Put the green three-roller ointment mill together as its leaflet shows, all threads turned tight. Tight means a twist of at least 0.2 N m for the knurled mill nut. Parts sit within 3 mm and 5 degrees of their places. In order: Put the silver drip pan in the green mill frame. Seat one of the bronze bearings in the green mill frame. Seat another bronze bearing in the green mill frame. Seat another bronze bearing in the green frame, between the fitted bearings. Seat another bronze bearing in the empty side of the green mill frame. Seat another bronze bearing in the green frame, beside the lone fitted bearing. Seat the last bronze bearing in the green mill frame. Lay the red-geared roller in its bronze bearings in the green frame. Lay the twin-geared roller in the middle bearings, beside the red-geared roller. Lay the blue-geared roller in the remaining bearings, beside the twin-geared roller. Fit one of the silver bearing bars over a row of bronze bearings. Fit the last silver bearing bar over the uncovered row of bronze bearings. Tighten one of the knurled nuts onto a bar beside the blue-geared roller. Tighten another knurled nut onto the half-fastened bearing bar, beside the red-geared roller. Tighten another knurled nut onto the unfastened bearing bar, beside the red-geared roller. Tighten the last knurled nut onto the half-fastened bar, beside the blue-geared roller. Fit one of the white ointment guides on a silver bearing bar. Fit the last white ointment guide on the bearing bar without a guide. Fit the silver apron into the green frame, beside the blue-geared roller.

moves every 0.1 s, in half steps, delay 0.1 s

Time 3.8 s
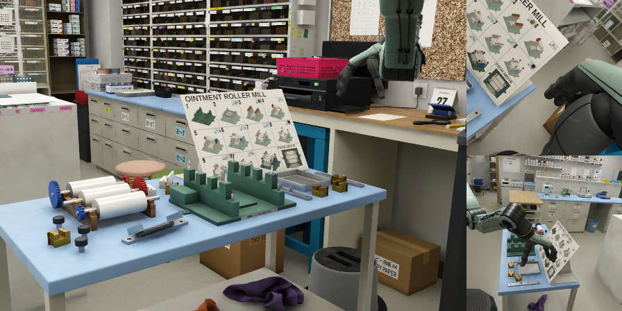C513 R604539654500600500416500554115t519487648i527625649m505626650r484626645e605511566

hold
Rt500498500i500503499m500501500
Rt500490496i500512494m500507496r500503498
Rt499481490i500520488m500512492r500512493
Rt502475483i500524482m500522485r500523485
Rt503478482i500520481m500521483r500524482
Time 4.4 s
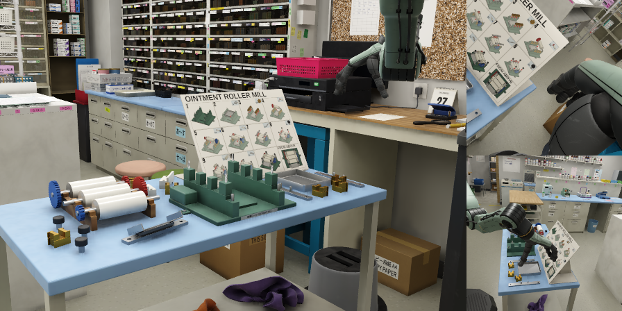C513 R604539654500600500416500554115t519469639i527643639m505638642r484638639e605511566

Rt501487488m500514488r500515487
Rt497494494m500509491r500507493
Rt498498498i500502498r500505495
Rt499500499m500501499r500501499
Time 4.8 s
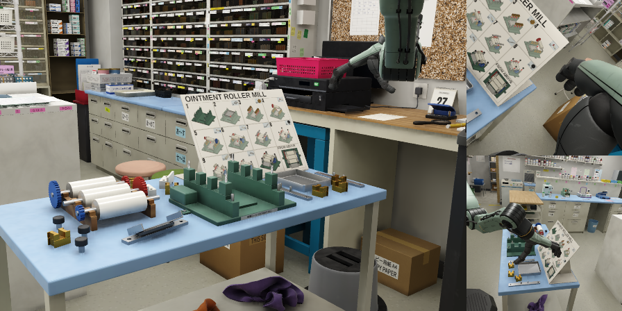C513 R604539654500600500416500554115t519456626i527655626m505654628r484654625e605511566

R486514490500502500500t500505503i500496504m500496505r500495505
R464534474500504500500i500495505r500495505
R441554457500506500500t500505504i500495505m500495505r500495505
R425568447500510500500t500504505i500495505m500495504r500497503
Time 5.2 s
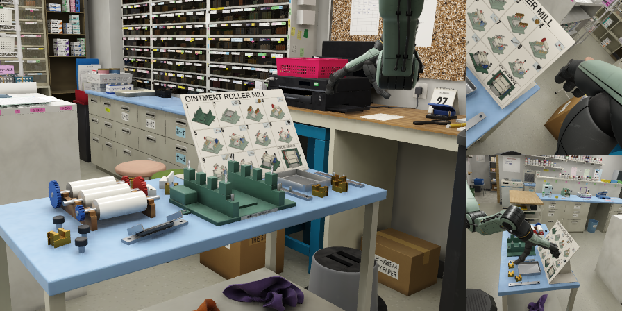C513 R597546649500600500417500556115t519461629i527650631m505650633r484650629e600520560

R419576441500514500500t500504505r500498502
R419576439500518500500t500503502i500498501m500498501
R419576441500518500500t500508504i500494503m500497501
R419576441500518500500t500501501i500499500m501500500
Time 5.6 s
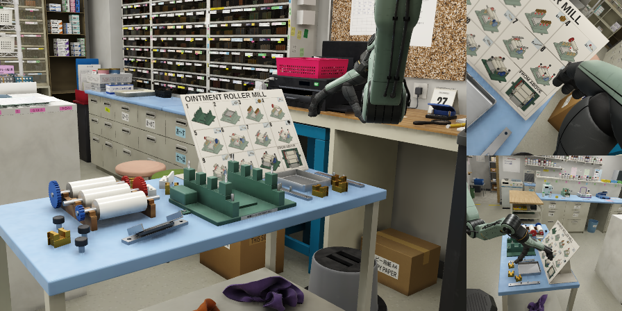C513 R578563636500600500425500566115t519465633i527646634m505646635r484648631e588539541

R419576441499518502500t500502502i500497502m500499501
R419576441499516502500t500504502i500497502m500498501
R422574442500514500500t500497499i500502500m500501500
R427570447500512500500t500497499
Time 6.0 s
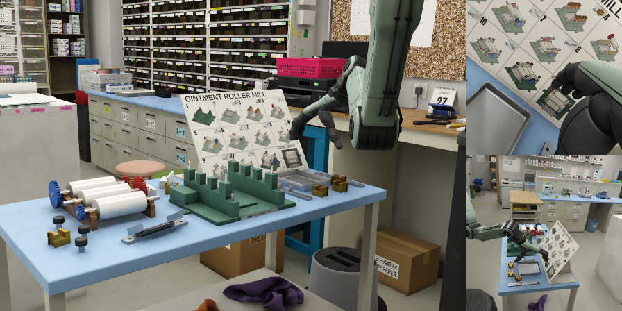C513 R560580623500600500435500576115t519469636i527643636m505645636r484648631e579549521

R448558461t500495498
R474544481t500498499i500501499
R491528494
hold
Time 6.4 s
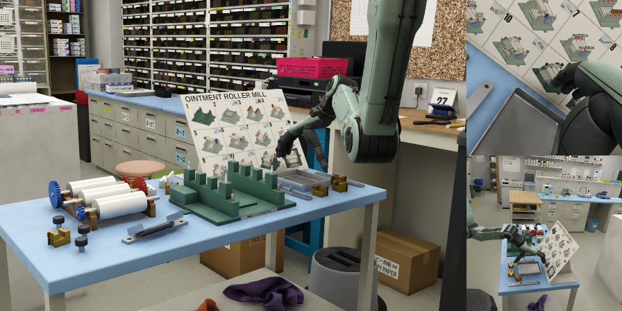C513 R553591617500600500437500577115t519465635i527646635m505647636r484648631e576552513

R500502500500502500500
hold
hold
R500514500
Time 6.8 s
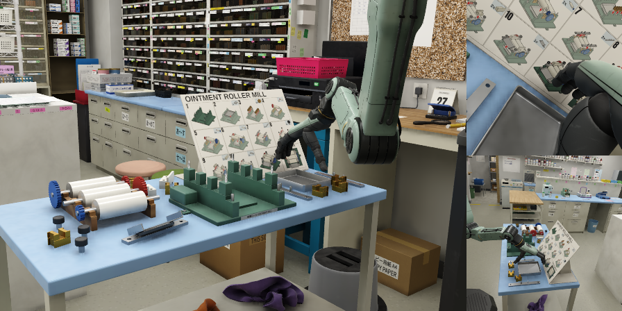C513 R553591617500600500437500578115t519465635i527647634m505647636r484648631e576552513

R502536501
R502548501
R502550501
R502536501
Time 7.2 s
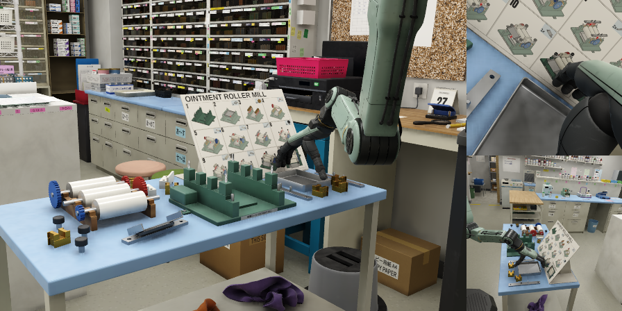C513 R553600617500600500437500578115t519465635i527647634m505647636r484648631e576552511

hold
hold
hold
hold
Rt500502501i500498502m500497502r500497502
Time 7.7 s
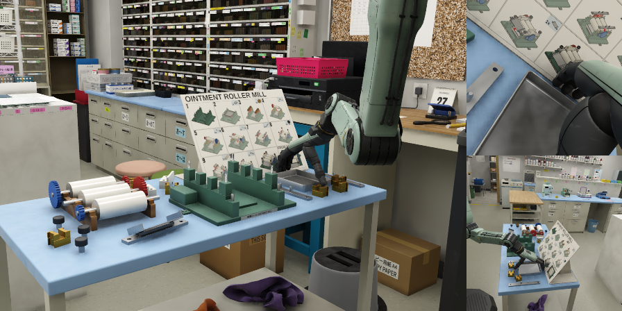C513 R553602617500600500437500578115t519465635i527647634m505647636r484648631e577552511

Rt500505503i500495504m500495504r500494505
Ri500495504m500495504
Ri500494504m500495504r500495504
Ri500495504m500495504r500494504
Rt500501500i500495504m500495504r500494504
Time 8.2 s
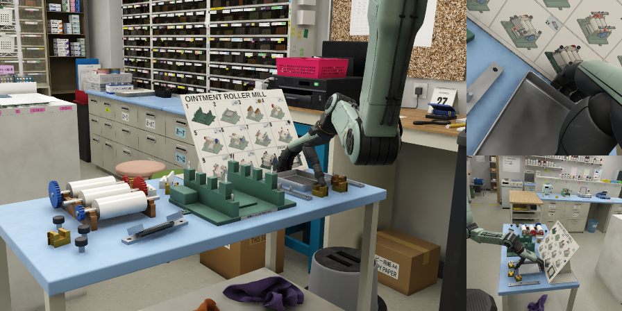C513 R553602617500600500437500578115t520470638i527641639m505641641r484641636e577552511

Rt500500499i500501500m500494504r500494504
Rt500497498i500502498m500494503r500494503
Rt500504502i500496502m500499500r500499500
Rt501511505i500491504m500498499r500498501
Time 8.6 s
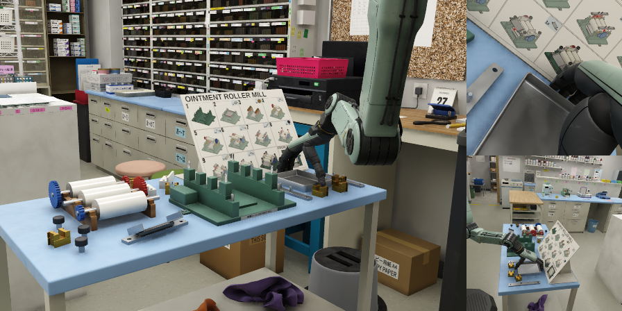C513 R553602617500600500437500578115t519469637i527640640m505636644r484636640e577552511

Rt500518508i500487506m500496500
Rm500493501r500497501
R498498499t498514505r500495502
R498486499
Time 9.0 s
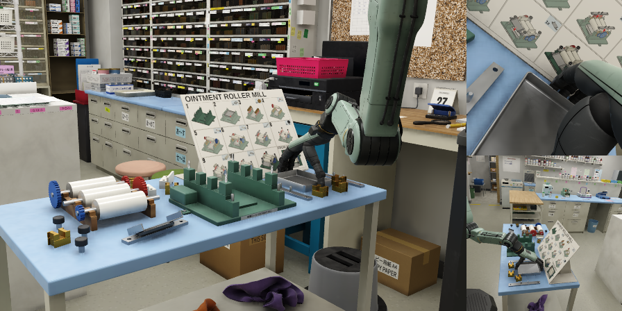C513 R553602617500600500437500578115t520473640i527638642m505637643r484637640e577552511

R498466499
R497440497
R492420492
R478406482
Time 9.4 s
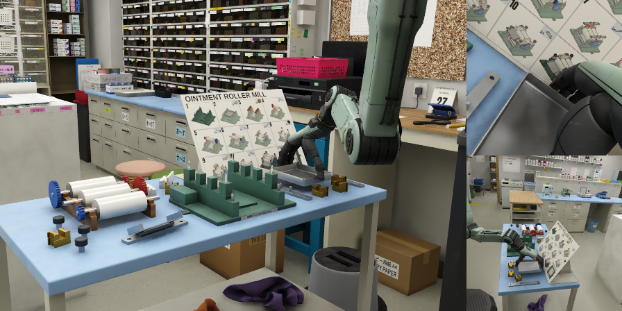C513 R553592617500600500437500578115t521473640i527638642m505637643r484637640e576552512

R463402467
R447410452t497513504i500488504r501495502
R435422441
R425438432498502501500
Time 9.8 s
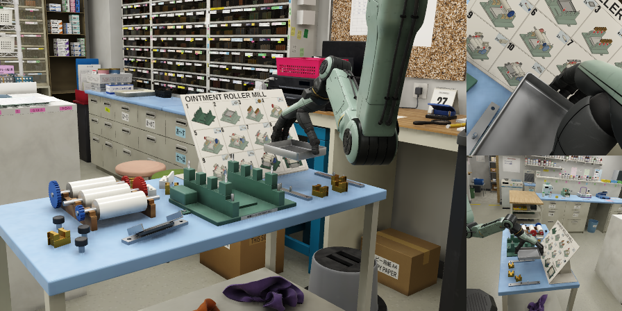C513 R543572608500600501438500578115t521473640i527638642m505638643r484637640e574552510

R418454426
R413470423
R411482422t496512504m501492502r501494502
R412494420
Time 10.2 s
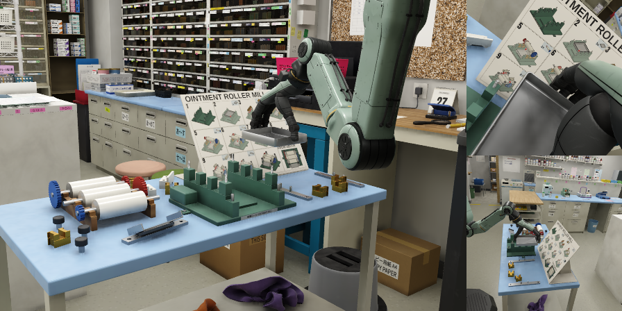C513 R525563592500600500439500579115t520474640i527638641m505638643r484637640e570554503

R414504421
R416520421
R420534429499500502500
R440548447
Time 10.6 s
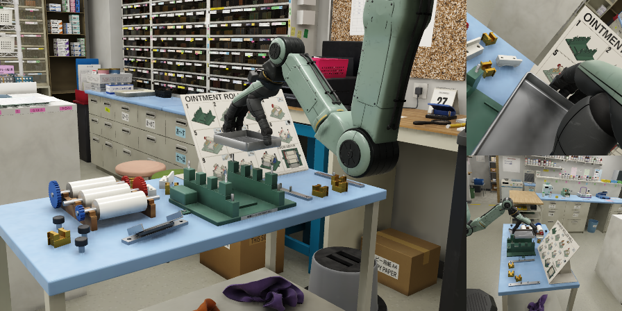C513 R506566574501600500439500579115t520473640i528638641m506638643r484637640e571555494

R464556465
R485550486
R499536498
R500518500t497511504m500492502
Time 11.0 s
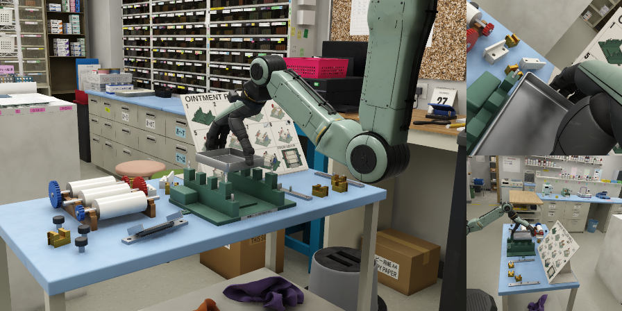C513 R499576568500600500439500579115t520473640i528638641m506638643r484637640e574555490

hold
R500500500
hold
hold
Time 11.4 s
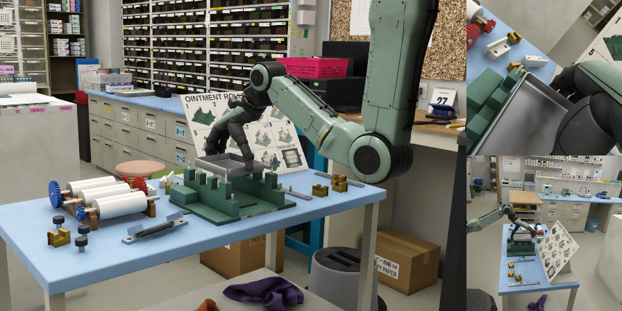C513 R499578568500600500439500579115t519473640i528637642m506637643r484637640e575555489

R501500502
R501502502
R502504501
R500512500498500499500t498511503r500495502
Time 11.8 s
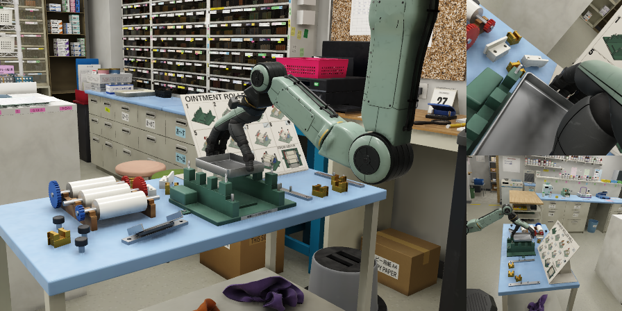C513 R499579568500600500439500579115t519473640i528637642m506637643r484637640e575555489

R500526500
R500538500
R500548500
R500550500
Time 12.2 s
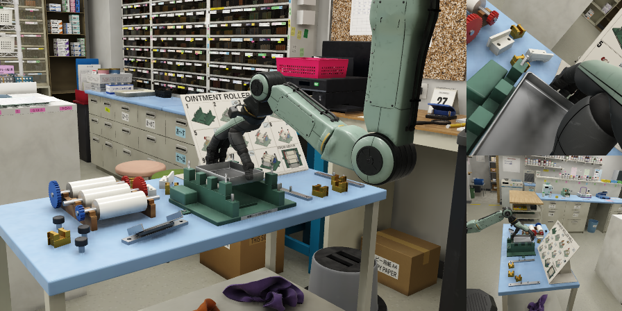C513 R499587568500600499439501579115t521474640i528638641m506638643r484637640e576555487

R501548498
R501544498
R500534500t496509503i499487505m500491502r500494502
R500522500
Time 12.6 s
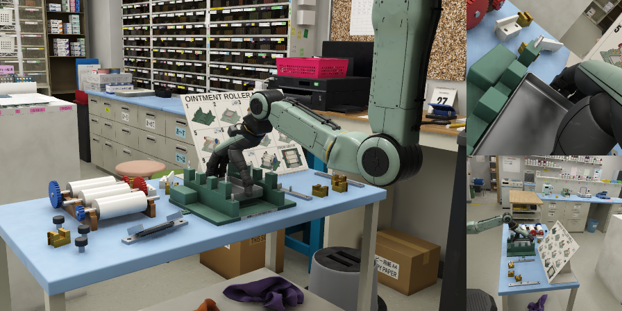C513 R499597568500600499439501579115t521474640i527638641m506638643r484637640e578555485

R500514500
R500508500
R500504500
hold
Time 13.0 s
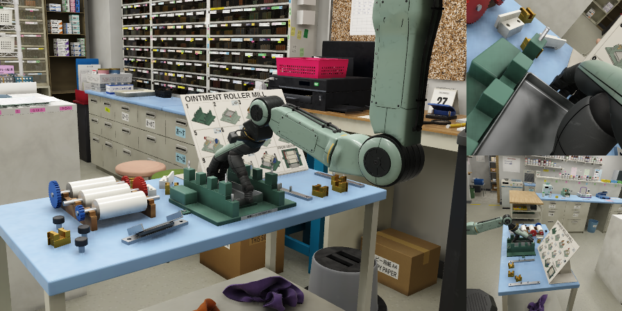C513 R499599568500600499439500579115t520473640i527638642m505637643r484637640e578555485

R500502500500500500500
hold
Rt501506502i500491503m500494501r501496501
R500504500t499502501i500497501m500498501r500499500
Rt500499500i500501500m500501500r500501500
Rt499499499m500501499r500501500
R499502502t502498499i500500499r500501499
Rt500499499i500500499m500501499
R500500500t496497498i500503497m500503497r500503497
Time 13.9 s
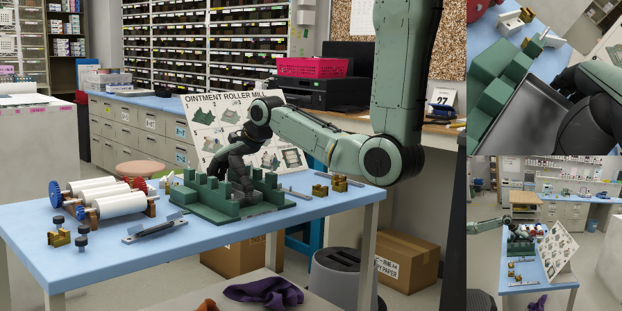C513 R499599568500600499438501579115t521471639i527640640m505639642r484639639e578555485

Rt494493495i500508494m500508494r500508493
R500500500t496493494i500507494m500507493r500508493
Rt502496497r500506495
R500496500t503500500i500501499
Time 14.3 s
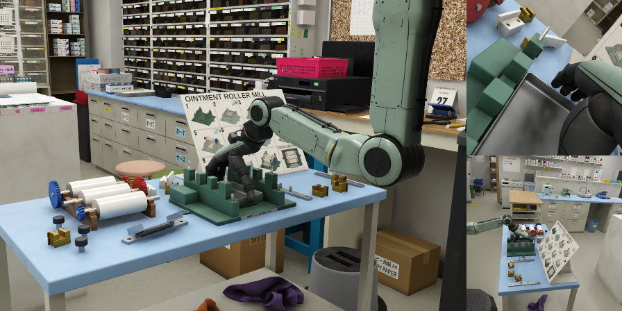C513 R499599568500600499439500579115t516463633i527647634m505646636r484646632e578555485

R503476497
R506462491t501501501
R519472476
R529488462
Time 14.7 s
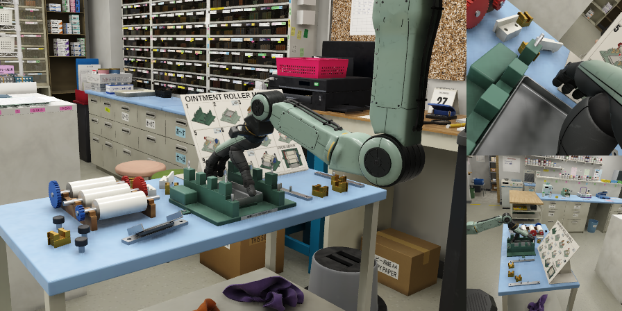C513 R500594567499600500439500579115t519464634i527647634m505647635r484648631e580555483

R532496459
R528498464
R516500479
hold
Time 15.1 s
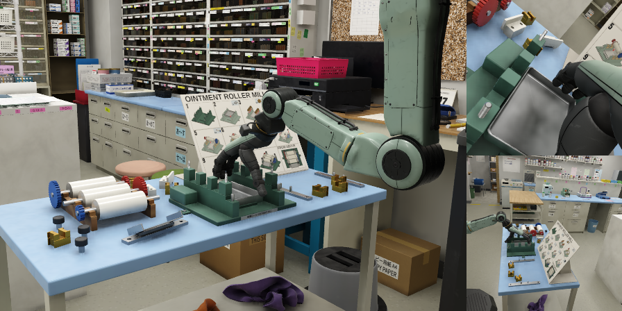C513 R507593558499600500439500579115t519465635i527647634m505647635r484648631e586554476

hold
hold
Ri500499500
Rt500503502i501496504m500498502r500497501
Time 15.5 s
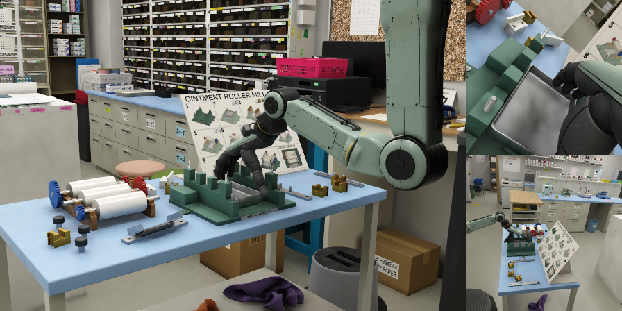C513 R507593558500600499439500579115t519465635i527647634m505647635r484648631e586554476

Rt501509507i502492508m501493506r499475506
Rt501516510i503484513m502486511r500422493
Rt501518510i502482511m503487511r502409463
Rt503514506i501485507m502485509r504432444
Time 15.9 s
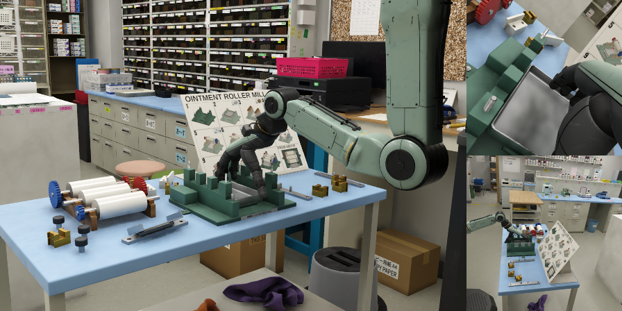C513 R507593558500600499439500579115t520476643i530637644m507638643r483594635e586554476

Rt502508503
Rt499503501
Rr500499494
hold
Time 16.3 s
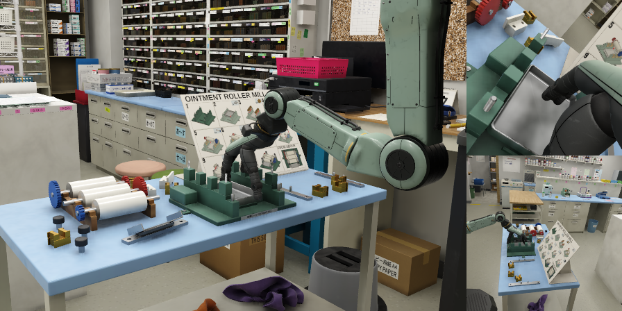C513 R507593558500600499439500579115t521487647i530620651m508626649r486548582e586554476

hold
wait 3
R486468490t500509501i501501499m500496500
R468436479500498500500t500512501i501497499m500493500
R454412471501496498500t500514501i501494499m500490500
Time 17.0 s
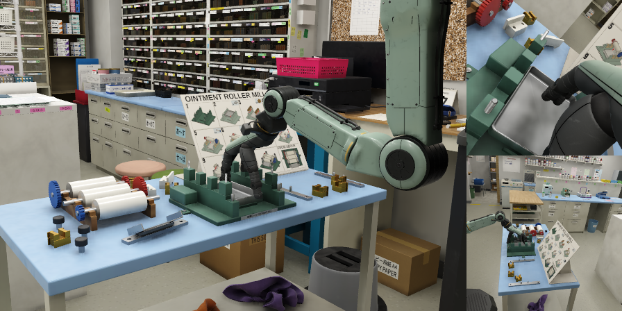C513 R505588557499600500438500579111t520491648i530618651m508624649r486548580e585554479

R445400465501496496500t499512500i500494498m500489500
R437398458501496496500t499511500i500493499m500489500
R431402455501496496500t500511500i500492500m500489500
R426406451503494497500t500511500i500490500m500489500
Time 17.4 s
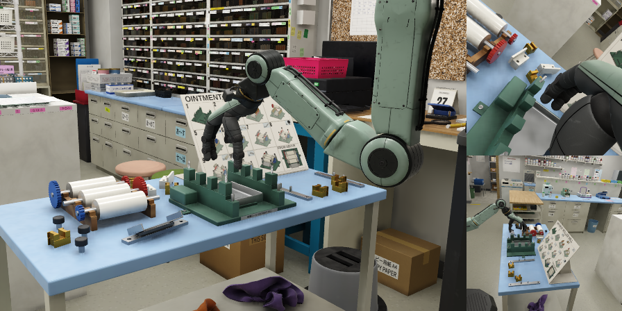C513 R492566549502600501436500577084t519507648i531610650m508610649r486548580e572555489

R419414445503494495500t500511500i500489500m500489500
R410426441502494494500t500511500i500489500m500489500
R405438437501494496500t500510500i500489500m500489500
R402452434503494497500t500508500i500489500m500489500
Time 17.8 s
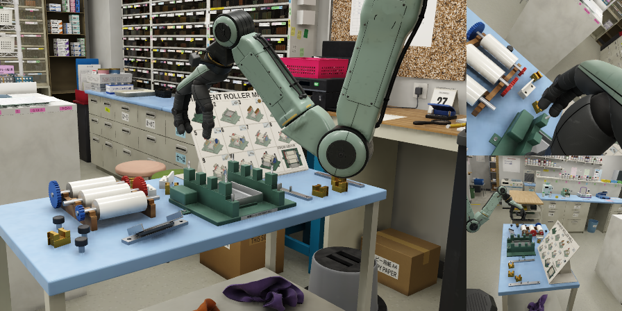C513 R474548536505600505433500574058t519520648i531597650m508597650r486548580e549551495

R398464431503492495500t500498500i500499500m500499500
R397480429503492495500t501505499i500497499m500497499r500501498
R395494428503494497500t500499500i500498500m500498500r500501500
R395508428502494499500t500503500i500495500m500496500
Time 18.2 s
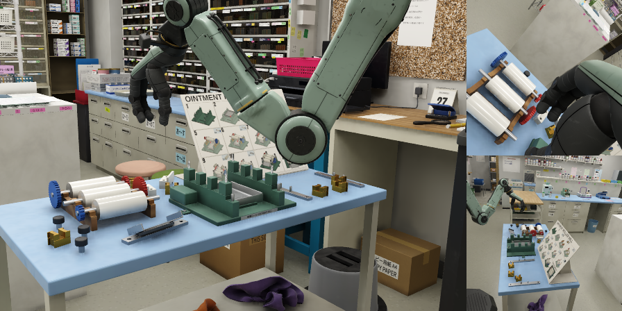C513 R451542521509599508430501571047t520524648i531591649m508591649r486548579e529543491

R396522431504492499500m500497501
R400540432504492499500t500506500m500498500r500500499
R406554435504494499500t500499500m500499500r500499500
R416570444502494499500t500502500i500499500m500499500
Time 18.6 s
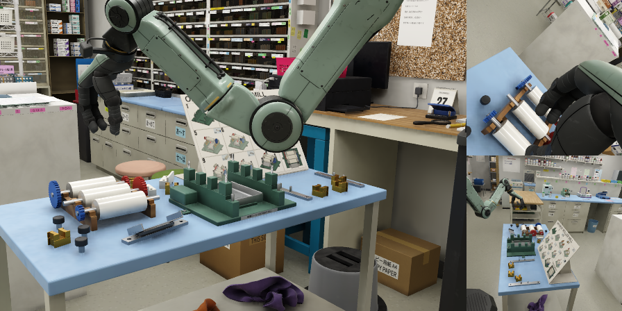C513 R428548505512599512426500567040t520528648i531587650m508587650r486549579e518537483

R426582451502494499500t500498500
R438598461502496501500
R450610470501496502500
R469614483501496502500
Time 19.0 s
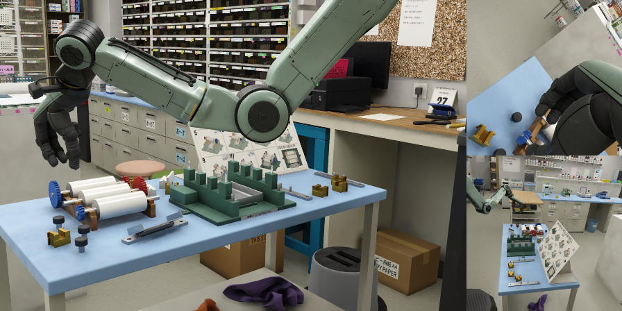C513 R413567495514598515424501565040t519526648i531586650m508586650r486548580e513532479

R485608494501496502500
R498586501
R503558505
R503532505
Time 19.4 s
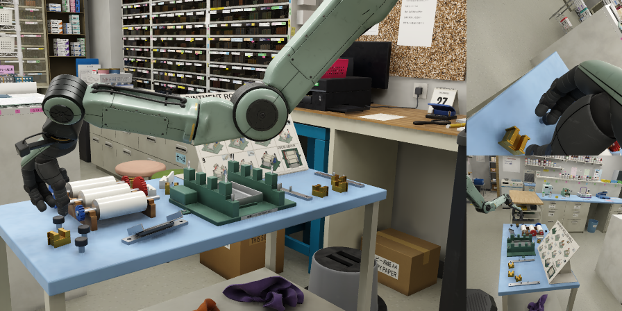C513 R409587493514598517423500563041t519526648i531586650m508586650r486548580e513533479

hold
hold
hold
R503524503
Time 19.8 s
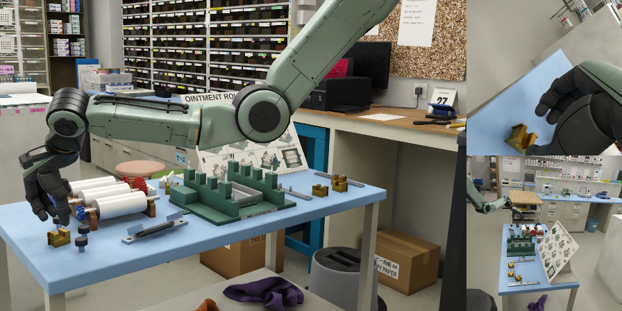C513 R409590493513598516423500563041t519526648i531586650m508586650r486548580e514533479

R505546503
R505552503
R503544503500500500500
R501526502
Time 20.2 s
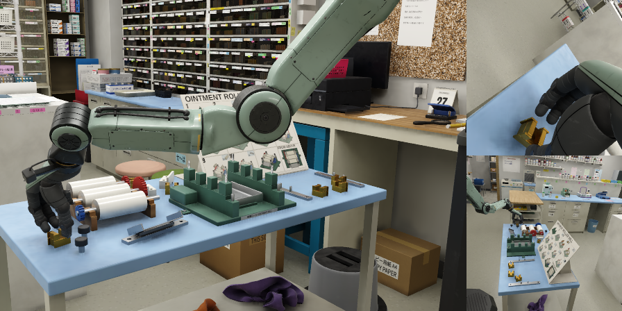C513 R410599494513598516423500563041t519526648i531586650m508586650r486548580e514533479

hold
Ri500501500
hold
Rt500501500i500499500m500499500
Rt500504500i500496500m500495500
hold
